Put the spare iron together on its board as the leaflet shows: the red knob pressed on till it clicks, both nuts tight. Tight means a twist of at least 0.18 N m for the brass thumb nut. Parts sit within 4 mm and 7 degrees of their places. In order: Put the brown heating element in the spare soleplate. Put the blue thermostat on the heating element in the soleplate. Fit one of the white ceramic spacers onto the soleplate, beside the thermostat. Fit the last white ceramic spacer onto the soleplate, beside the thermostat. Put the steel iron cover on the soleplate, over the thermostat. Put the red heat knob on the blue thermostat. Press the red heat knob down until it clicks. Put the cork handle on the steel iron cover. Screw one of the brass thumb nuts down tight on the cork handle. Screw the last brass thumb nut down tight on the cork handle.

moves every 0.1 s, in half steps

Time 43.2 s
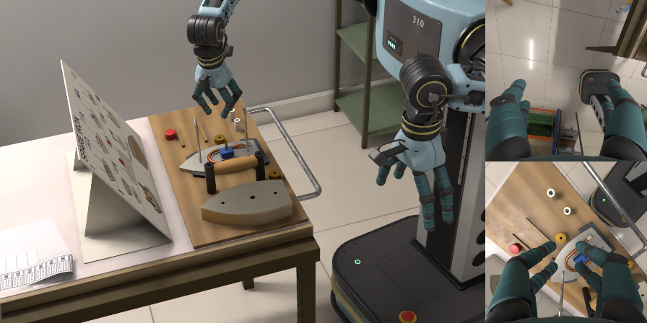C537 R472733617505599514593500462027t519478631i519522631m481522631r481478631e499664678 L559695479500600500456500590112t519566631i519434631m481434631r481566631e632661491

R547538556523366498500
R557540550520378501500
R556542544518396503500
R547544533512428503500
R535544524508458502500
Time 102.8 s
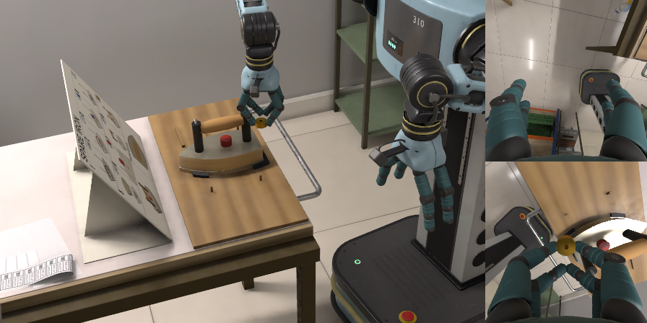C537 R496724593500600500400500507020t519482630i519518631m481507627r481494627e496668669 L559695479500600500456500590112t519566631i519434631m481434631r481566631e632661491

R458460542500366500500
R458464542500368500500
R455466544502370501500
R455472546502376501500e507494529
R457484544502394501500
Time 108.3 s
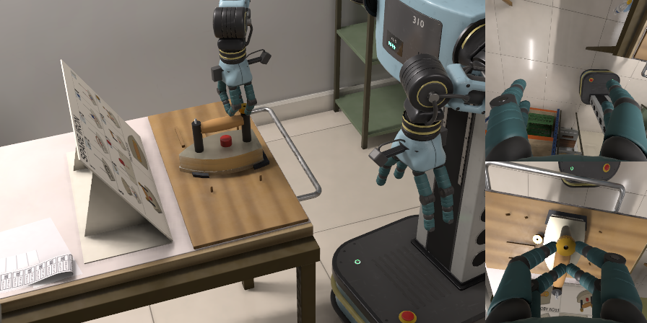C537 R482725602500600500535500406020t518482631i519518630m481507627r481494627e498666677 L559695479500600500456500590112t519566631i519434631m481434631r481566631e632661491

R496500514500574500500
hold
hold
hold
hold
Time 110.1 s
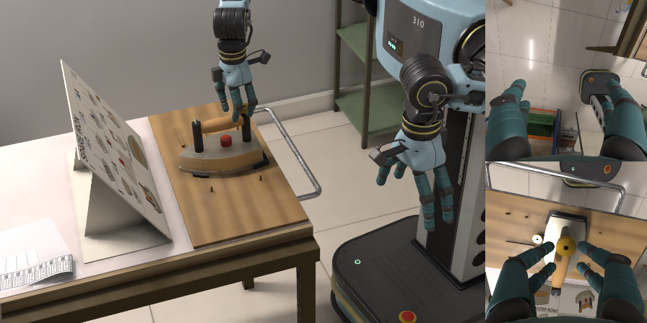C537 R483726601500600500554500416032t518476631i519524630m481524631r481476631e498667677 L559695479500600500456500590112t519566631i519434631m481434631r481566631e632661491

R521498483498344499500e496500482
R524500488498342499500
R525500492498340499500
R527500499499340502500
R526498503499340502500
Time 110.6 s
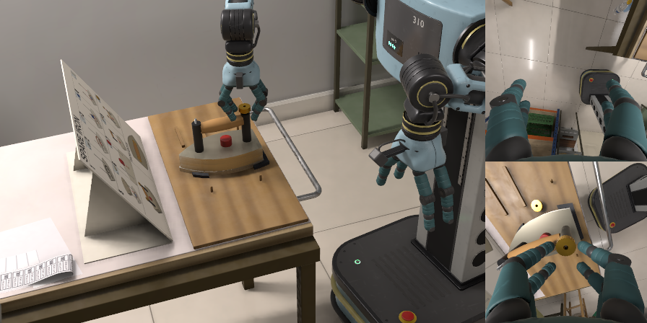C537 R487726599500600500600500503032t518476631i519524630m481525631r481476631e497667675 L559695479500600500456500590112t519566631i519434631m481434631r481566631e632661491

R527498509500340500500
R523498514500340500500
R521500520500340500500e504502518
R517500523500340500500
R512500524500342500500
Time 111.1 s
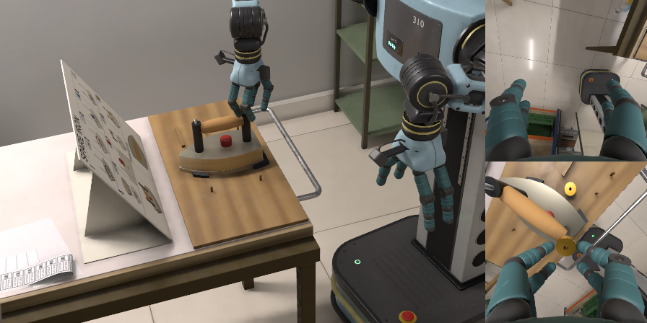C537 R491726602500600500548500588032t518476631i519524630m481525631r481476631e498669678 L559695479500600500456500590112t519566631i519434631m481434631r481566631e632661491

R507498527500340500500
R501500527500342500500
R497500528500340500500
R493500525500340500500e506502518
R487498524500340500500
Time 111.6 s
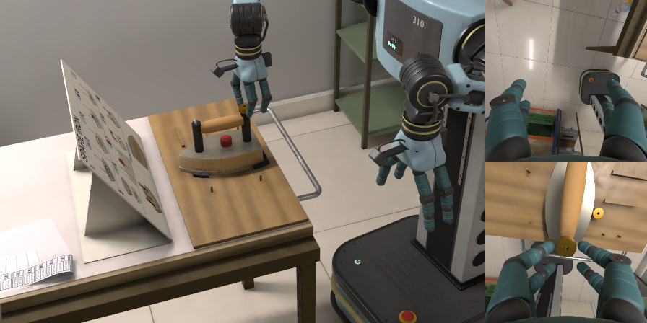C537 R491726606500600500449500586032t518476631i519524630m481525631r481476631e499670682 L559695479500600500456500590112t519566631i519434631m481434631r481566631e632661491

R484498521500340500500
R481498516500340500500
R478500511500340500500
R476500506500340500500
R477500502500340500500e498502493
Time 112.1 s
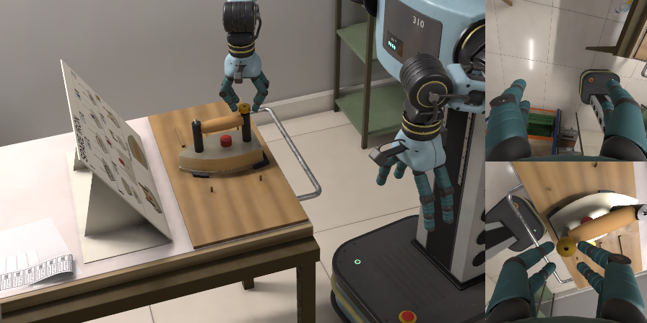C537 R487726608500600500400500500032t518476631i519524630m481525631r481476631e500671684 L559695479500600500456500590112t519566631i519434631m481434631r481566631e632661491

R476500496500340500500e496502491
R479498492499340502500e495500486
R481500487499340502500e494500482
R486498484499348502500t500505500i500495500m500494500r500506500
R491500487500386500500t500502500i500499500m500498500r500502500
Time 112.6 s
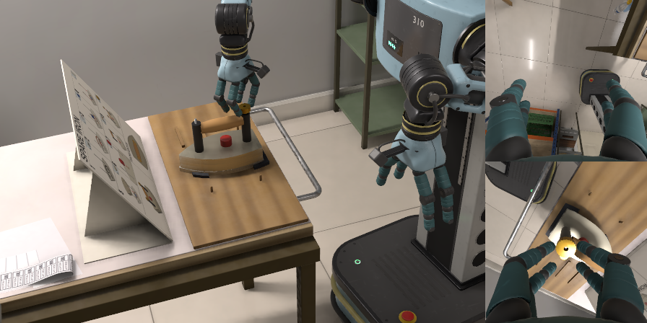C537 R483726606500600500447500415028t518478631i519522630m481522631r481478631e499671682 L559695479500600500456500590112t519566631i519434631m481434631r481566631e632661491

R496498493500432500500t500504499i500494499m500492498r500508498
Rt500504500i500496500m500495500r500505500
hold
Rt500498501i500502501m500497501r500503501
Rt500501500i500499500m500499500r500501500
Rt500505498i500492497m500493497r500507497
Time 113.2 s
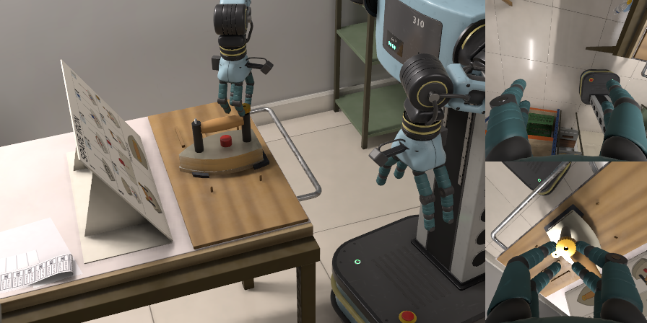C537 R483725605500600500466500406025t518480631i519521631m481516631r481484631e498672681 L559695479500600500456500590112t519566631i519434631m481434631r481566631e632661491

Rt500511497i500484495m500487495r500513495
Rt500512496i500483494m500486494r500514494
R501500504500506500500
R504498509500546500500m500494498r500506498
R508498515500590500500m500495498r500505498
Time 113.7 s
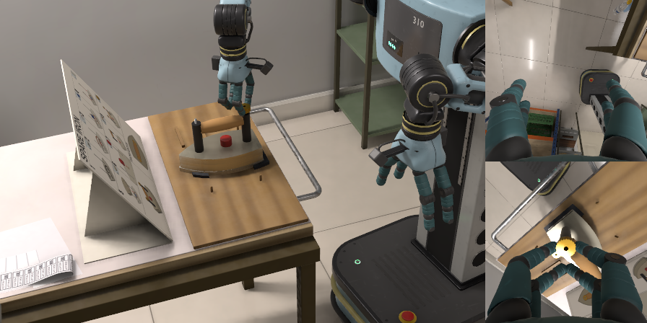C537 R483726605500600500464500407020t518482631i519518630m481506627r481494627e499672681 L559695479500600500456500590112t519566631i519434631m481434631r481566631e632661491

R514498518500628500500
R518500517500648500500
R521500514500656500500e505492514
R524500511500660500500
R525500507500660500500
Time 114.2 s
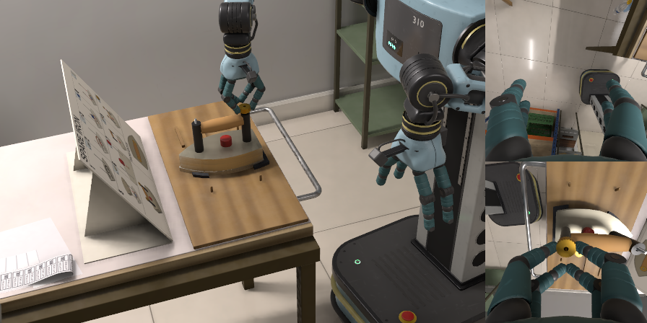C537 R485726608500600500407500463020t518482630i519518630m481506627r481494627e499671684 L559695479500600500456500590112t519566631i519434631m481434631r481566631e632661491

R527500501500660500500
R526500497500660500500
R525498490500660500500
R522498487498660499500e497490487
R517498482498660499500
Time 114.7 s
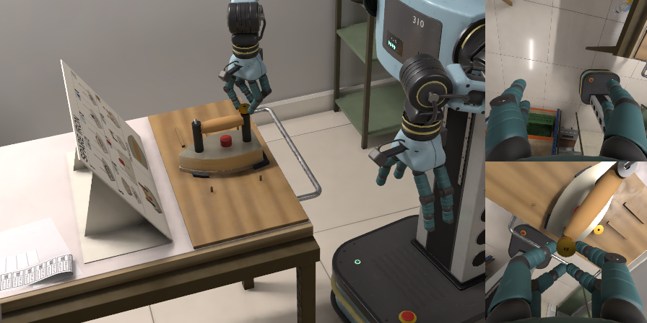C537 R490726607500600500421500561020t518482630i519519630m481506627r481494627e499671683 L559695479500600500456500590112t519566631i519434631m481434631r481566631e632661491

R513500481498660499500
R508500477500660500500
R504500476500660500500
R498500477500660500500
R494500478500660500500e495490474
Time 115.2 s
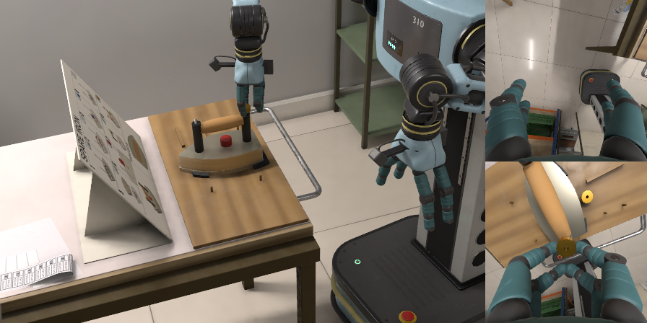C537 R491726603500600500512500599020t518482630i519519630m481506627r481494627e498669679 L559695479500600500456500590112t519566631i519434631m481434631r481566631e632661491

R489498480500660500500
R486498484500662500500
R483498487500660500500
R479500492499660502500
R478500498499660502500
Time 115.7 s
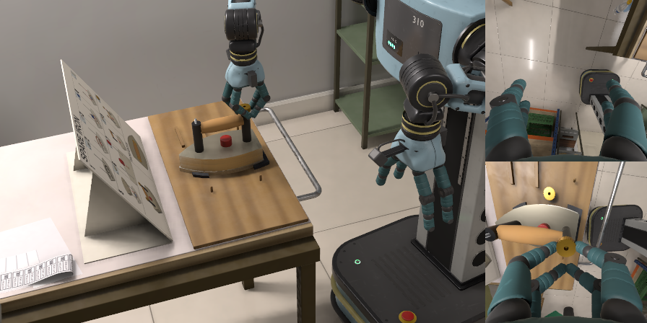C537 R489726600500600500592499540020t518482630i519519630m481506627r481494627e498668675 L559695479500600500456500590112t519566631i519434631m481434631r481566631e632661491

R477500502499660502500e501492498
R478500506500660500500
R478498511498660499500
R481498516498662499500
R484498521500662500500
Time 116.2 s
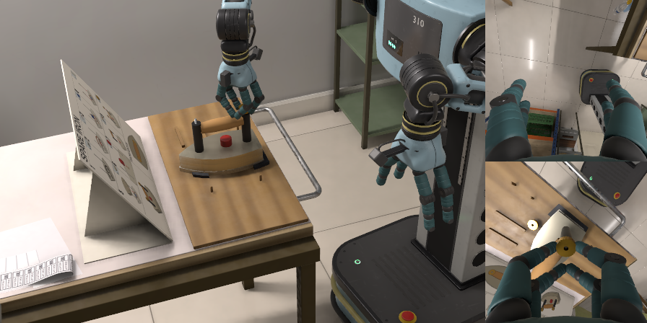C537 R484726601500600500575500433020t518482630i519518630m481506627r481494627e498667676 L559695479500600500456500590112t519566631i519434631m481434631r481566631e632661491

R490500522500654500500
R495500517500614500500
R497498512500568500500
hold
R501498502500512500500
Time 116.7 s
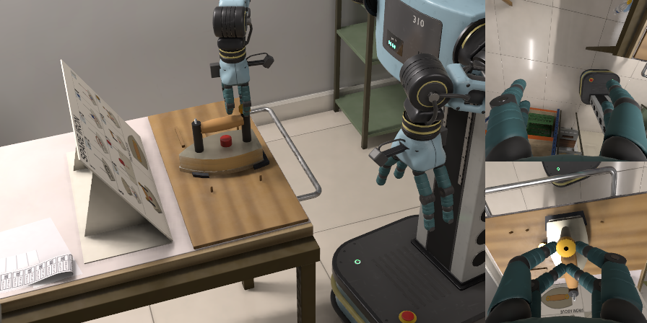C537 R482726603500600500514500401020t518482630i519518630m481506627r481494627e498667678 L559695479500600500456500590112t519566631i519434631m481434631r481566631e632661491

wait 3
Rt500508498i500488496m500496498r500504498
Rt500503499i500496499m500499499r500501499
Rt500499500i500501500m500501500r500499500
R499500502t500497500i500503500m500503500r500497500
Rt500496500i500505500m500505501r500495501
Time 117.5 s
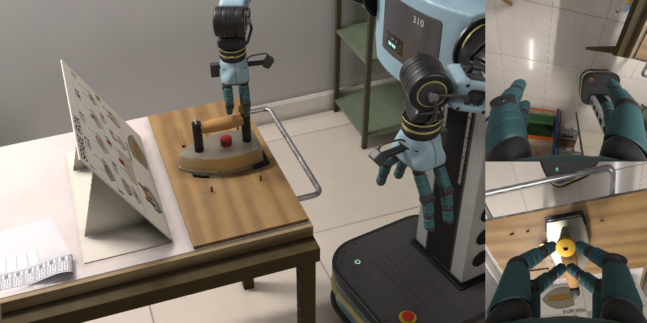C537 R482726603500600500512500401025t518479631i519521631m481508627r481492627e498667678 L559695479500600500456500590112t519566631i519434631m481434631r481566631e632661491

Rt500494500i500507500m500512502r500488502
Rt500496500i500503500m500513503r500487503
Rt501499500m500511502r500489502
R502498501500492500500m500507502r500493502e501494498
R503498495500454500500m500504501r500496501e499494489
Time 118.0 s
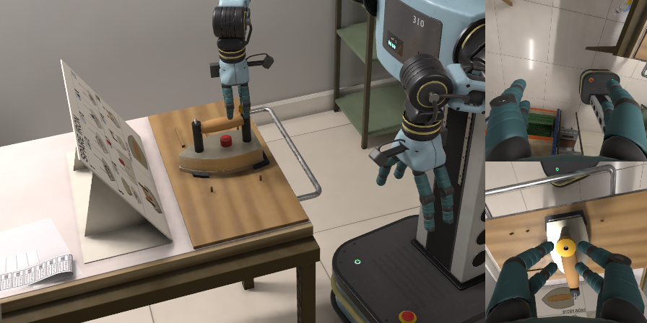C537 R482726603500600500514500401033t519475631i519525631m481522631r481478631e498667678 L559695479500600500456500590112t519566631i519434631m481434631r481566631e632661491

R507498488500408500500r500497501
R510498484500372500500
R515500483500352500500m500501500
R519500484499344502500
R522500489499342502500
